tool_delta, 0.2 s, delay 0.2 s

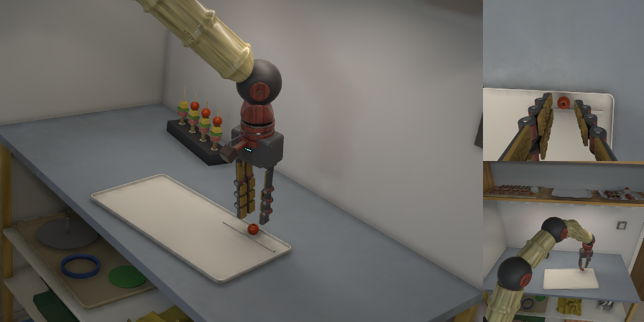R 103 633 1223, 10 99 13, 78 0 -63, 33. Base. Camera 691, 5 40 92, 99 -12 0

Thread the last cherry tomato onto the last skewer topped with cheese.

R496500526 B500500500
